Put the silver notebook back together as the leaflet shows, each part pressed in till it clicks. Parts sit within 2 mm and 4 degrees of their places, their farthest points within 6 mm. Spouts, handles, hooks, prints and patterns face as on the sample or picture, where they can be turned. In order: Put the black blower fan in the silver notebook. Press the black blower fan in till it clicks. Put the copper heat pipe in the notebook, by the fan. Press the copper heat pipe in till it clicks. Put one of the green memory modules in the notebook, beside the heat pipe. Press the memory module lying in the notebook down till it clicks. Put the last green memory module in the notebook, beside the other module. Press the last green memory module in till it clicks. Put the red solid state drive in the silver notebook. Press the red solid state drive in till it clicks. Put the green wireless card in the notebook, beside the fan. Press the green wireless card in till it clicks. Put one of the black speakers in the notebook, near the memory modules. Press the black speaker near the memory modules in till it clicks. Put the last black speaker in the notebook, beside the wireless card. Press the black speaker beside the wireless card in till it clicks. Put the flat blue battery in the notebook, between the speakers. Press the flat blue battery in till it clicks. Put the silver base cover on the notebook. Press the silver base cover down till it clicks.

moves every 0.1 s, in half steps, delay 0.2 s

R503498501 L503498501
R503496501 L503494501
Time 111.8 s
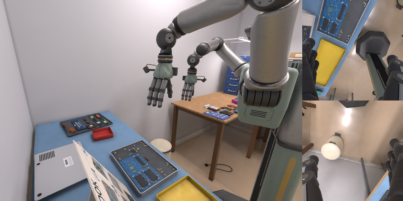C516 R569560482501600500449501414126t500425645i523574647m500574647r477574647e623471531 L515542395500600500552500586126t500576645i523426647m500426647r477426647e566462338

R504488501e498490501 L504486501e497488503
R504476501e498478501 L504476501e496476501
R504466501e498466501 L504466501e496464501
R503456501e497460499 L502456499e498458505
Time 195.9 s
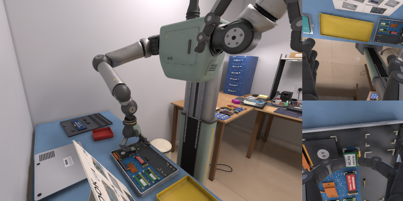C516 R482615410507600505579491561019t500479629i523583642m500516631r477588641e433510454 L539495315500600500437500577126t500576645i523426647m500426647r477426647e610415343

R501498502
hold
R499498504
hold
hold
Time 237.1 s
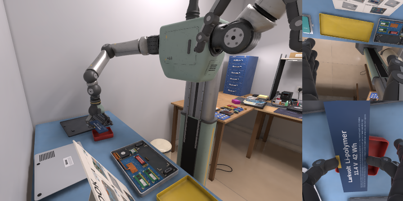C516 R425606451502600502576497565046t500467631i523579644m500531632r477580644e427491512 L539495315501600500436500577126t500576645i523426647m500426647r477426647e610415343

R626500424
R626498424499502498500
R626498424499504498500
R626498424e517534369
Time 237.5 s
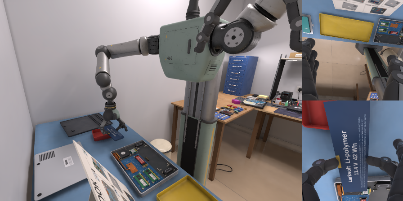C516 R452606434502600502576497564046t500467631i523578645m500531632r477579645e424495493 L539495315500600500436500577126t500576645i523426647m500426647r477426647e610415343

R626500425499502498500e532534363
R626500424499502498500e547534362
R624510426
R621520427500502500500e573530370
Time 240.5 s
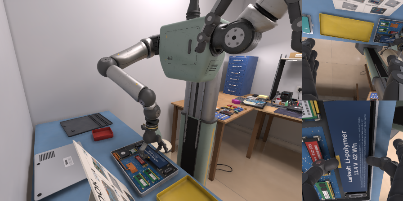C516 R506616401503600502579496561046t500467631i523578645m500531632r477579645e447513433 L539495315500600500436500577126t500576645i523426647m500426647r477426647e610415343

Rt500516493m500477490r500499500
R501500502t500506498m500491498
Rt500500501m500500501r500501500
Rt500499501m500501501r500501500
Rm500501502
R499494503t500497503i500503499m500502503r500503499
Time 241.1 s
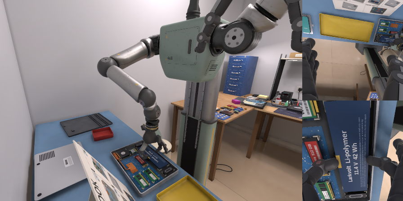C516 R507617401503600502579496561047t500467631i523578645m500531633r477578645e448513433 L539495315500600500436500577126t500576645i523426647m500426647r477426647e610415343

R499488504i500512494m500503503r500513493
R499482504i500514492m500503502r500514492
R501482502i500514492m500503501r500511493
R501488502t500499500i500513491r500511491
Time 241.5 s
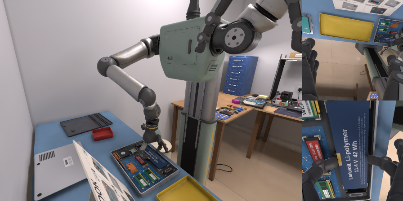C516 R506615401503600502579496561051t500464634i523582643m500533636r477584643e447512433 L539495315500600500436500577126t500576645i523426647m500426647r477426647e610415343

Ri500510492r500509493
R501498502t500498500i500506495r500507494
Rt500499500r500507494
Rt500501498i500504496m500499498
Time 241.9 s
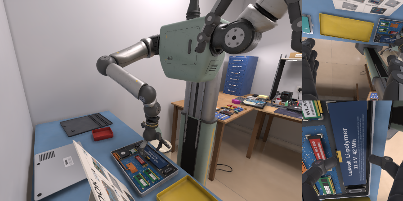C516 R506613401503600502579496561055t500463635i523598633m500536637r477596635e447511433 L539495315500600500436500577126t500576645i523426647m500426647r477426647e610415343

R501500502t500505494i500503497m500496494
R501502504m500496494
R501504504m500496496
R501504504m500496499
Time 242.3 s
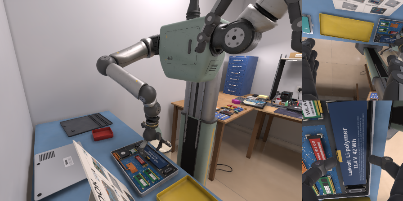C516 R507613401503600502579496561053t500464633i523600632m500534635r477602630e447511433 L539495315500600500436500577126t500576645i523426647m500426647r477426647e610415343

R501504504m500496500
R501504504t500501500m500495500
R503506503t500503501m500495500
R504506505499500503500m500495500
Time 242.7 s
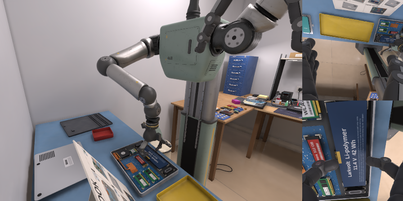C516 R507614401503600502579496561044t500467628i523600632m500529631r477603629e447512433 L539495315500600500436500577126t500576645i523426647m500426647r477426647e610415343

R502508506t500506501m500495500
R501512504t500506500m500495500
R501520502m500495500
R499526503t500504500m500495500
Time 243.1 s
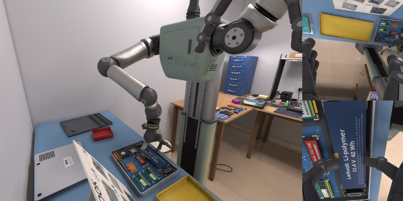C516 R507616401502600502579497561036t500470629i523600632m500524631r477603629e448513433 L539495315500600500436500577126t500576645i523426647m500426647r477426647e610415343

R501528504m500495500
R502534506
Rt500503502m500497502
R502532506
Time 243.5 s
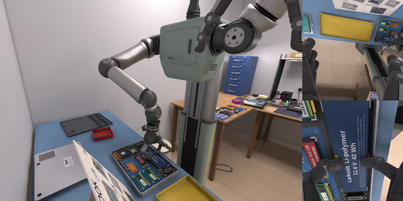C516 R507618401501600501579499561028t500474627i523600632m500520628r477603629e448514433 L540495315500600500437500577126t500576645i523426647m500426647r477426647e610414343

Rm500498503
Rt500503504m500498504
R502528506m500503504
R502516506t500498504
